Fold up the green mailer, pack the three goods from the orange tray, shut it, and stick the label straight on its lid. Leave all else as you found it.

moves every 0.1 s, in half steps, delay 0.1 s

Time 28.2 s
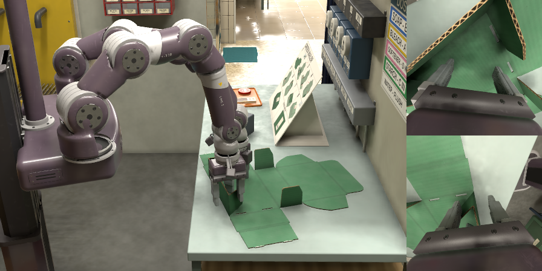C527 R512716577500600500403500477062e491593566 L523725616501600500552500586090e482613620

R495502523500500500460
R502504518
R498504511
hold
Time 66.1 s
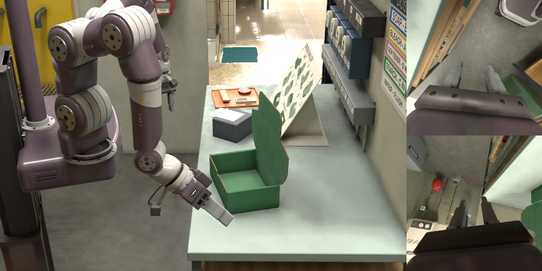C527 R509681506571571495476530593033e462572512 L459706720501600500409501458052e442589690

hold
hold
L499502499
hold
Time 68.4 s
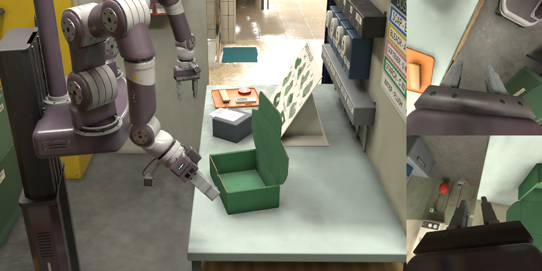C527 R503681532569570486489530595033e457572545 L482706752500600501405500470052e461589724

B523566465
B522563467
B521559470
B518554473
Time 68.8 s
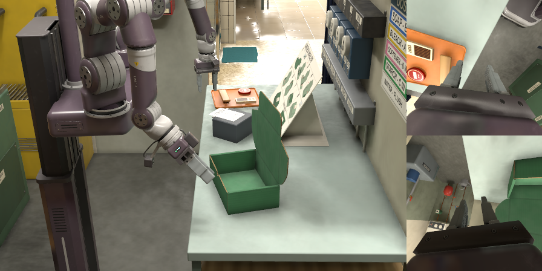C527 R501681554567570478500530595033e456572569 L505706774500600500402500481052e478589746

B516547476
B513539479
B510530484
R497504494500500500500 B506521489
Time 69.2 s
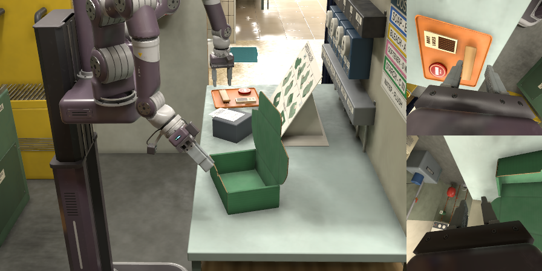C527 R501681567566570473506530595033e457572586 L519706787500600500401500488052e492589762

B503510495
R497502494
hold
hold
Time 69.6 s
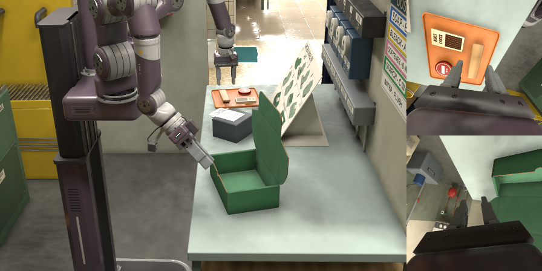C527 R501681569565570472508530595033e458572591 L522706789500600500401500489052e496589766

hold
hold
hold
hold
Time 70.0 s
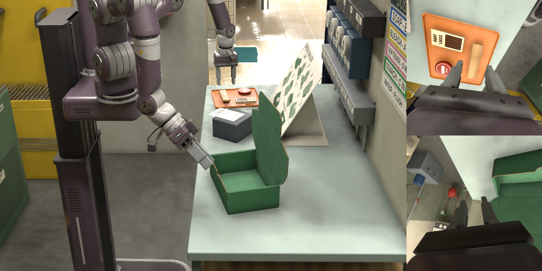C527 R501681569565570472508530595033e458572591 L522706789500600500401500489052e496589765

L493524513500498500506
L491548527
L491562527
L494560519
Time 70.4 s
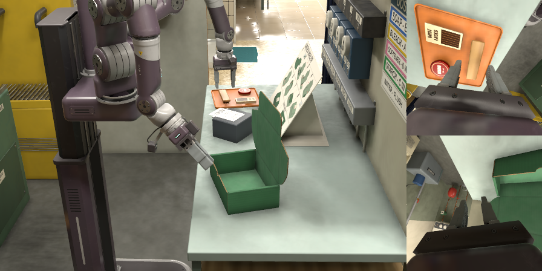C527 R501681569565570472508530595033e458572591 L521712792500600500401500488058e496594768

L495554509500498500500
L497542503
L499530499
L499520499
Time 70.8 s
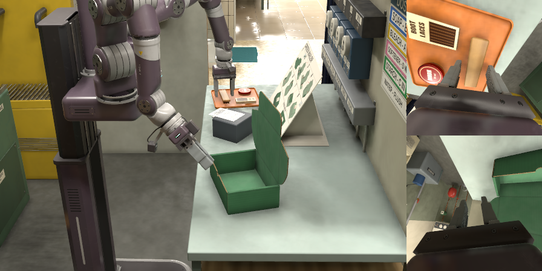C527 R501681569565571472508530595033e458572591 L520722794500600500401500487058e497603772

hold
L500504500
hold
L499502499500500500466
hold
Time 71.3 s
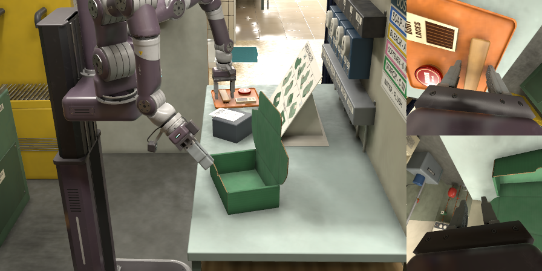C527 R501681569565570472508530595033e458572591 L520724794500600500401500487058e498606772

hold
hold
L500500500
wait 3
L500456500
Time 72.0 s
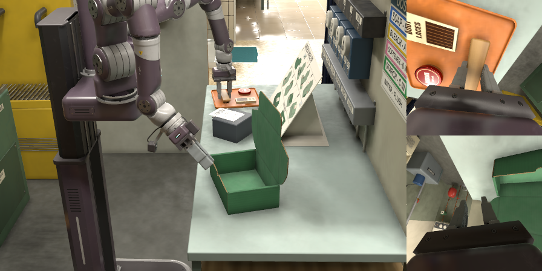C527 R501681569565570472508530595033e458572591 L520724794500600500401500487033e498606772

L499412499500502500500
L498390496500508500500
L498394484499516501500
L499412458499524501500
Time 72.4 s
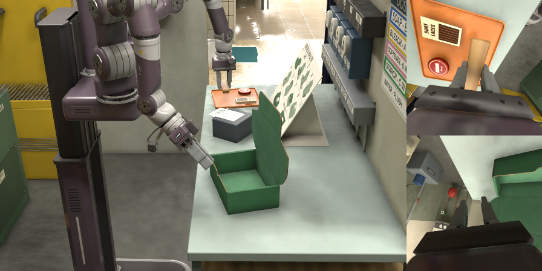C527 R501681569565570472508530595033e458572591 L520710794501600501401501490033e495593769

L499436428499530501500
L497466404499532501500
L496488393499532501500
L498498388497532500500
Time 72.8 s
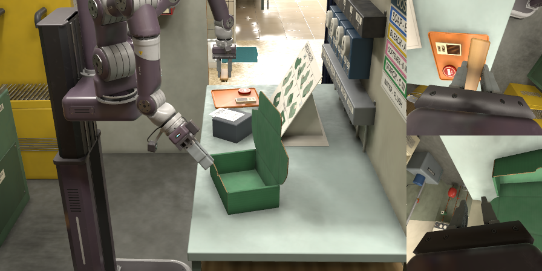C527 R501681569565570472508530595033e458572591 L520696781500600501400500509033e494578759

L498500388497532500500
L498500388497532500500
L495500388500532500500
L495498388500532500500
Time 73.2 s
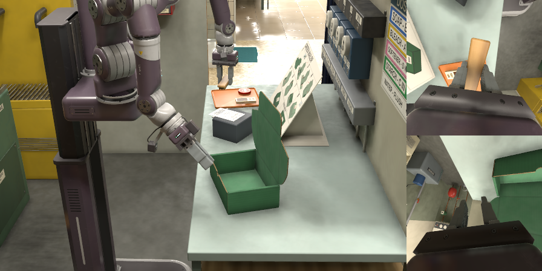C527 R501681569565571472508530595033e458572591 L520695758500600501405500531033e498574746

L496498387497532500500
L498500388497532500500
L498500388497532500500
L496500390497532500500
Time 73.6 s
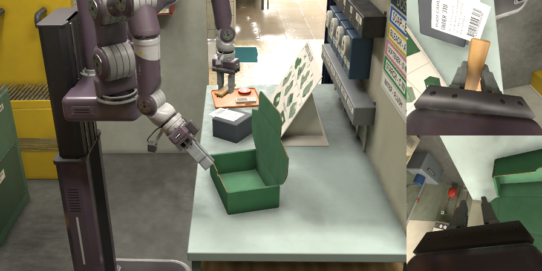C527 R501681569565571472508530595033e458572591 L520695735500600501415500552033e501571730

L495500388497532500500
L498500388499532501500
L498500388499532501500
L498500388497532500500
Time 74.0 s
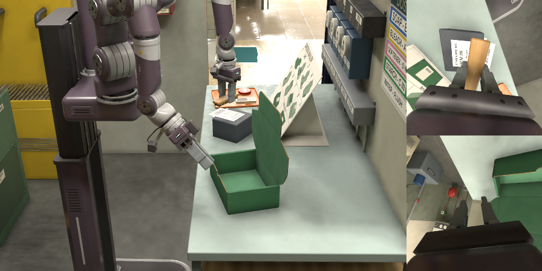C527 R501681569565571472508530595033e458572591 L520695712500600501429499570033e502571713

L496500390497532500500
L498500388497532500500
L498500388497532500500
L498500388497534500500
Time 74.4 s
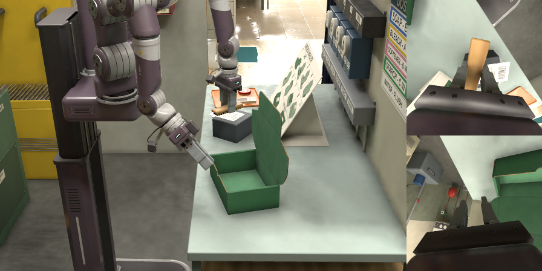C527 R501681569565571472508530595033e458572591 L520694689500600501446499584033e499572696

L498500388499534499500
L501502388499532499500
L502502390497530500500
L509502391499524501500
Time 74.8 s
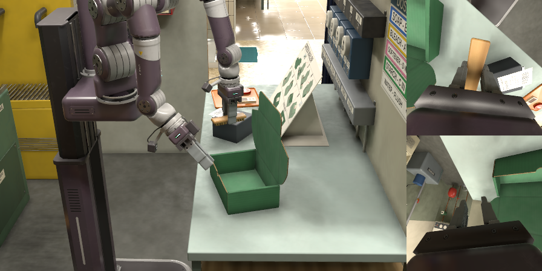C527 R501681569565571472508530595033e458572591 L520694666500600501468499595033e495575682

L516502389499518501500
L523504390497510500500
L525510394
L524526402
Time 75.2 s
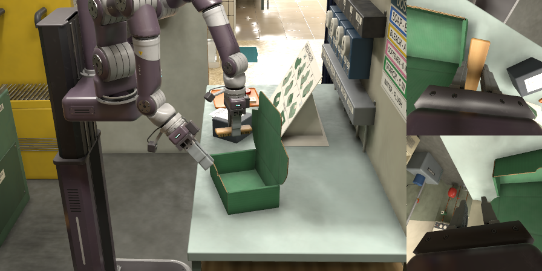C527 R501681569565571472508530595033e458572591 L523694643500600501480499598033e493582670

L520540414
L512532449
L504514481
hold
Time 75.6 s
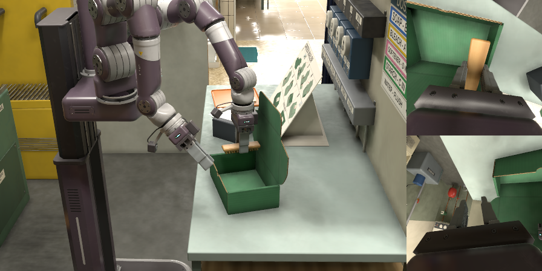C527 R501682568565571472508530595033e458572591 L527700626499600501481499598033e493596662

hold
hold
hold
hold
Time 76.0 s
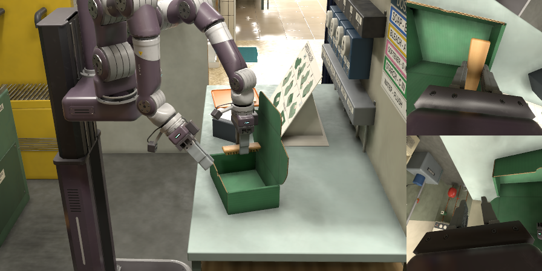C527 R501681569565571472508530595033e458572591 L527700626500600500481500598033e493596662

hold
L500502503
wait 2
L499500501
L494516497
L487548491
L487574491500502500500
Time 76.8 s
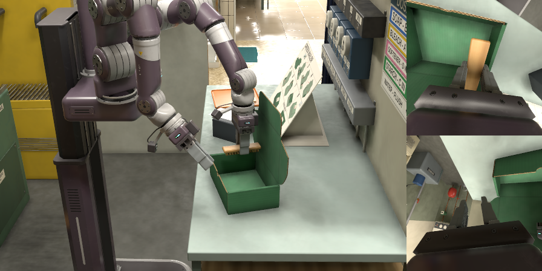C527 R501681569565571472508530595033e458572591 L527701626500600500481500598033e494596662

L493584493
L499576499
L499560501
L499542501
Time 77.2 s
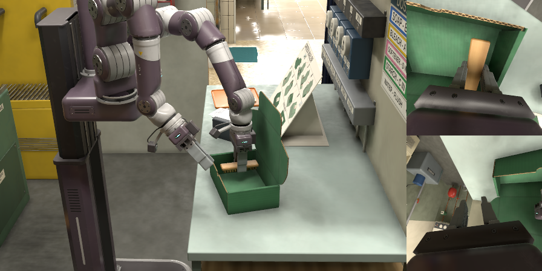C527 R501681568565571472508530595033e458572591 L526715624499600501482499598033e495609658

L499528501
L499516501
hold
L500502503500500500510
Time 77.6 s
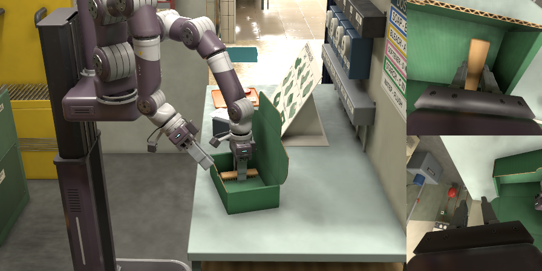C527 R501681568565571472508530595033e458572591 L526723624500600500482500598033e495615658

L500500503500500500509
hold
hold
hold
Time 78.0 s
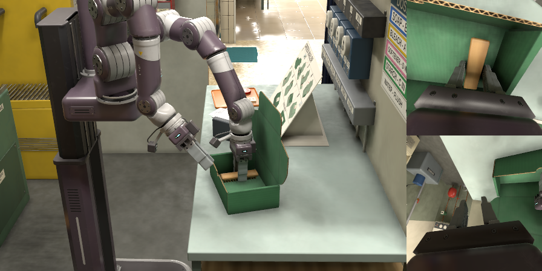C527 R501681568565571472508530595033e458572591 L526723624500600500482500598042e495615658

hold
L500456500
L499410501
L496388507
L491394522
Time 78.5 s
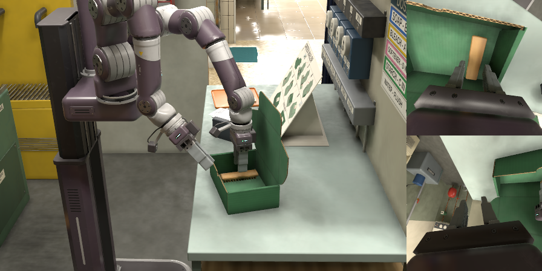C527 R501682568565571473508530595033e458572591 L526712624500600500482500598042e494607659

L483418553
L473446584
L468472604
L468486610501502501522
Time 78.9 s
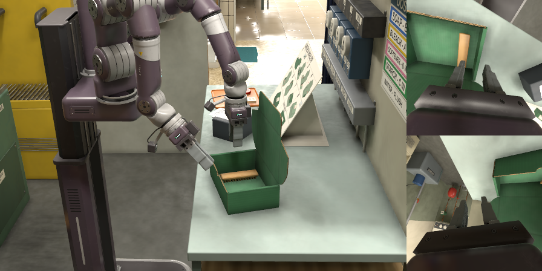C527 R501682568565571473508530595033e458572591 L522696636500600499482501598042e492587666

L475496614
L488498615501502501500
L504500616501502501500
L515502616
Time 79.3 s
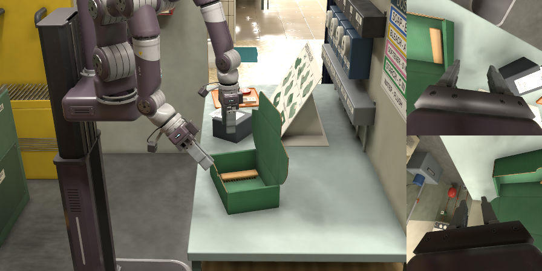C527 R501681568565570473508530595033e458572591 L518695659500600499483501599064e493577677

L521504615503502500500
L524504615503504500500
L523506612
L525504611501502501500
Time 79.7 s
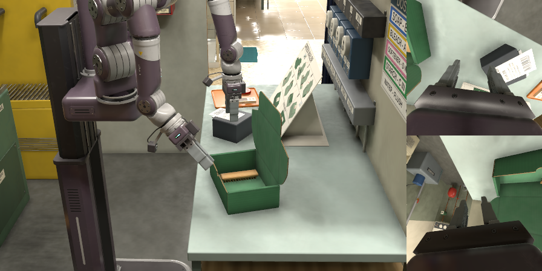C527 R501681569565570473508530595033e458572591 L523696682500600499485501599064e498574691

L525504614501502501500
L524504615
L523506612501502499500
L523506612501504499500
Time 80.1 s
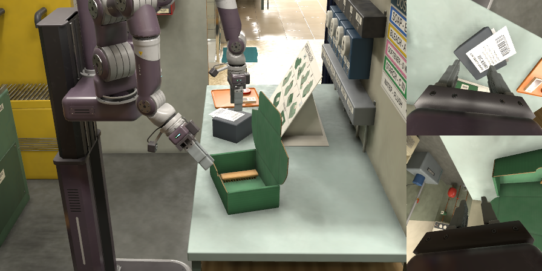C527 R501681569565570473508530595033e458572591 L528696705500600499486501599064e503574707

L525504614
L525504614503502500500
L526504612503502500500
L525506611
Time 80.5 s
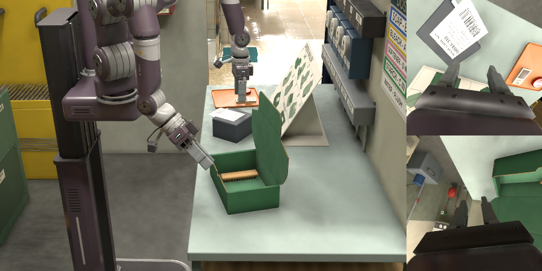C527 R501681569565570473508530595033e458572591 L534697729500600499488501599064e505576723

L525504614503504500500
L525504614
L525504614
L525506611501502499500
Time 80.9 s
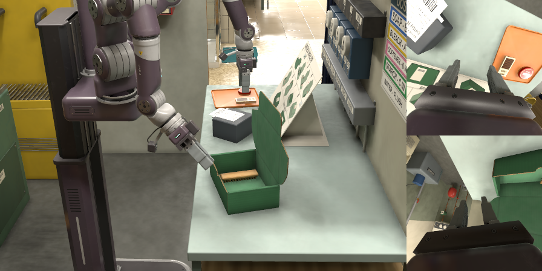C527 R501681569565570473508530595033e458572591 L539697752500600500490500600064e505580738

L522514611
L519526608501502499500
L509552593503502500500
L499572571503504500500
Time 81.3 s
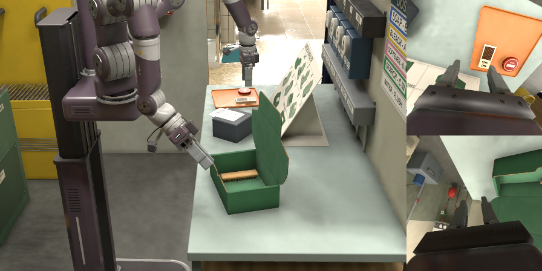C527 R501681569565570473508530595033e458572591 L543700772500600499492501600064e505589751

L496556540
L496524516501500499500
L499504501
hold
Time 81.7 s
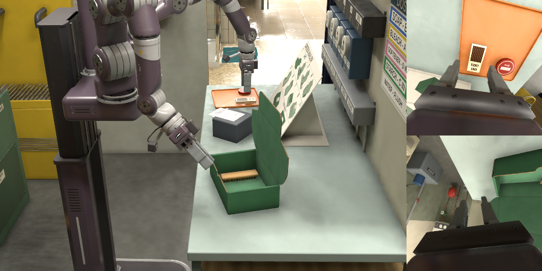C527 R501681569565571472508530595033e458572591 L543710781500600500493500600064e506599758

hold
hold
L502518504500502500500
L503534508500504500500
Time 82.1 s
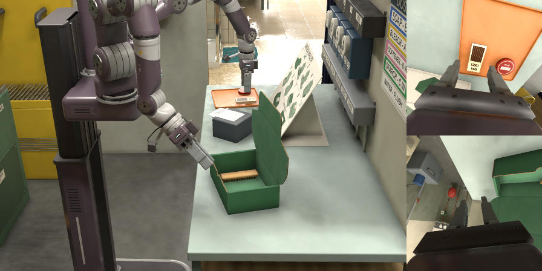C527 R501681569565571472508530595033e458572591 L543710781500600500493500600064e506599758

L503544508500504500500
L502544504500504500500
L500542500
L499538499
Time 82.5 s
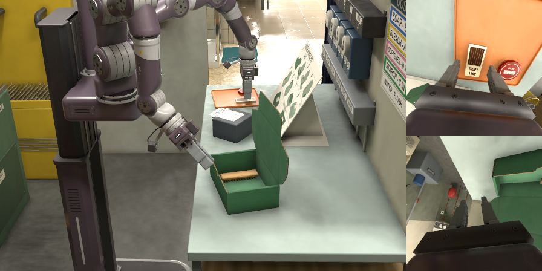C527 R501681569565571472508530595033e458572591 L544718783499600500496500600064e507607759

L497530500
L499520501
L500510500
hold
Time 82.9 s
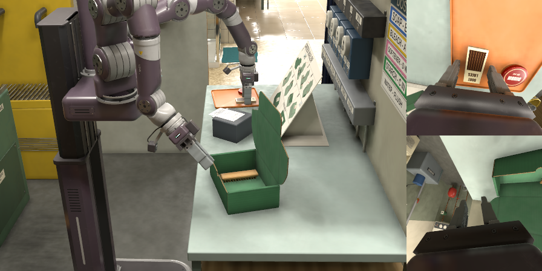C527 R501681569565571472508530595033e458572591 L544724783500600500496500600064e508612760

hold
L497500500500500500466
hold
hold
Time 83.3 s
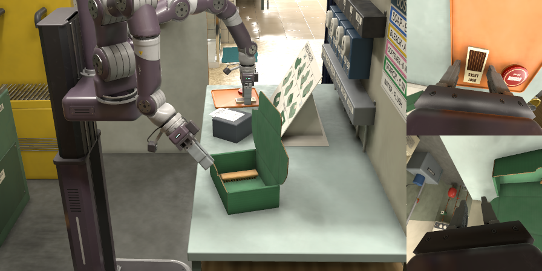C527 R501681569565571472508530595033e458572591 L544724783500600500496500600046e508612760

hold
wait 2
L500454500
L501408499
L498384493500498500500
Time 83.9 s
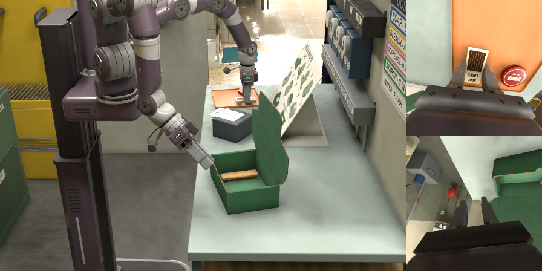C527 R501681569565571472508530595033e458572591 L544721783500600500496500600038e508609759

L492392482
L486416451499498501500
L479446417499498501500
L474472396499498501500
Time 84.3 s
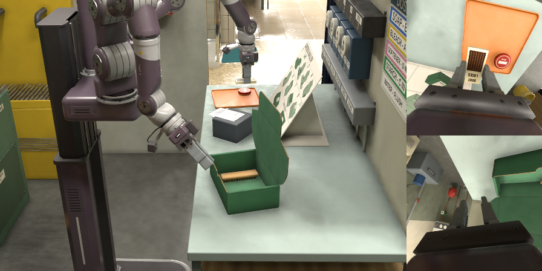C527 R501681569565570472508530595033e458572591 L543699778501600501495500600038e504590754

L471488388499498501500
L469498386499496501500
L468502388499496501500
L468500388
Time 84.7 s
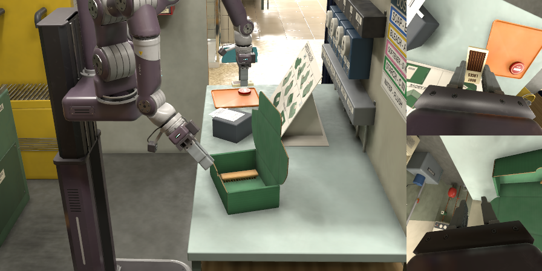C527 R501681569565571472508530595033e458572591 L538695756501600501493499600038e503580742

L469500386499498501500
L469500386499496501500
L469500386
L469500386497498500500
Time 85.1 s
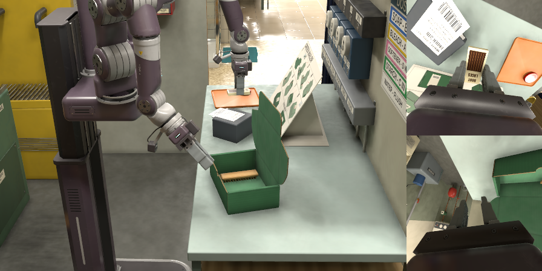C527 R501681569565571472508530595033e458572591 L532695733500600501490499600038e503575727

L469500386497496500500
L471500388
L471500388497498500500
L468502388499498501500
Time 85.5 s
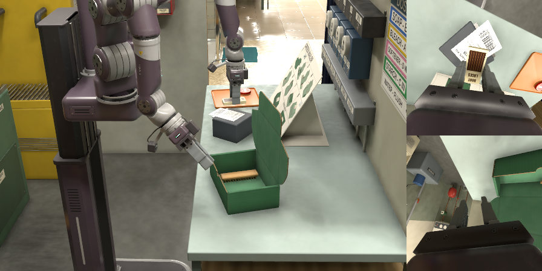C527 R501681569565571472508530595033e458572591 L527695709500600501488499599038e501573711

L468500388499496501500
L471500388
L471500388497496500500
L471502388
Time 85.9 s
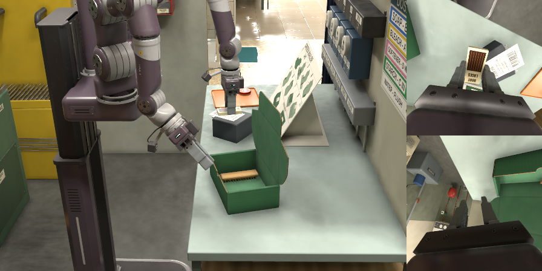C527 R501681569565571472508530595033e458572591 L521695686500600501486499599038e497573695

L471502388
L474500388499498501500
L479500385499496501500
L492502386497496500500
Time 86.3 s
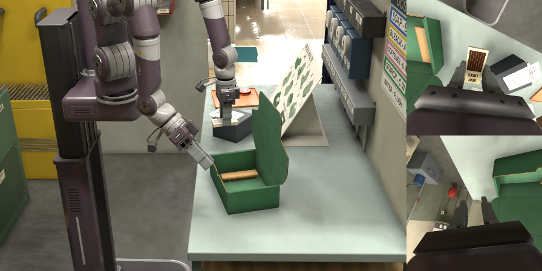C527 R501681569565571472508530595033e458572591 L516694663500600501484499599038e491575680

L503504385497496500500
L515504385
L522506386
L526506387
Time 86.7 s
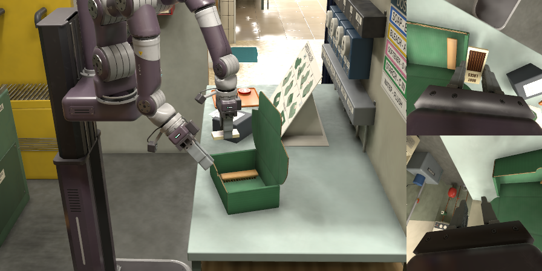C527 R501681569565571472508530595033e458572591 L516694639500600501482499598038e488582668

L525508389499500499500
L522526397
L517542412
L510534446
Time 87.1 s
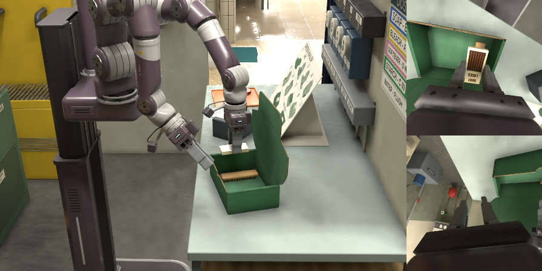C527 R501681568565571472508530595033e458572591 L522696616499600501482499598038e488597658

hold
hold
hold
L499502501
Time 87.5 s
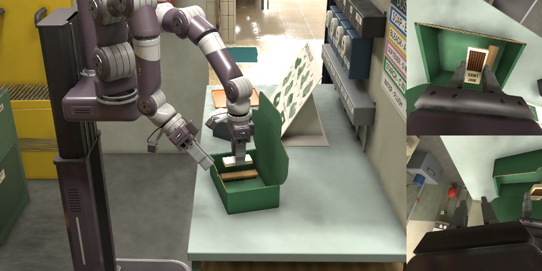C527 R501681568565571472508530595033e458572591 L523701609500600500482500598038e489605655

L500508500
L504536501500498500500
L507566504
L506584505
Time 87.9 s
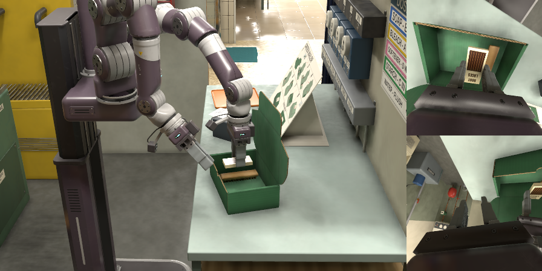C527 R501681568565571472508530595033e458572591 L523703609500600500481500598038e489607655

L503584503
L499570501
L499550501
L500532500
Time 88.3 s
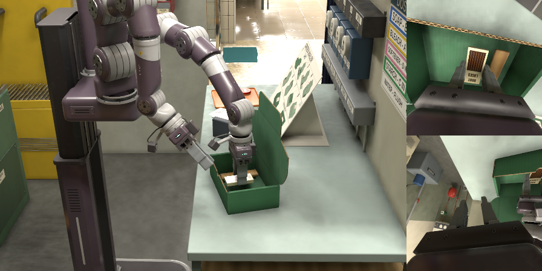C527 R501681568565571472508530595033e458572591 L524719610499600501481499598038e490622654

L499522501
L499512501
L499506501500500500510
hold
